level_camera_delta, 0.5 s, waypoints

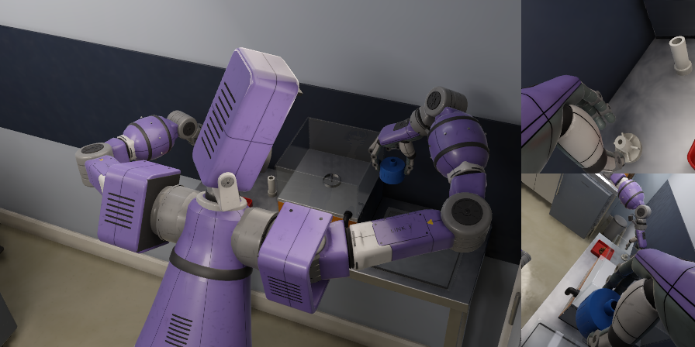R 237 1071 1239, 0 100 0, -91 0 41, 52, tips 16 11 124, 24 79 126, 6 79 125, -10 43 56. L -214 1320 1581, 0 100 0, -81 0 -59, 40, tips 15 -19 124, 24 -75 126, 6 -75 125, -10 -40 66. Base. Camera 1380, -5 65 76, 100 7 0

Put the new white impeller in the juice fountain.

R500500500500500500485t501525496i499489499m500486496r500500500 L501526499500500500470t500486500i500518500m500516500r500500500 B500500500
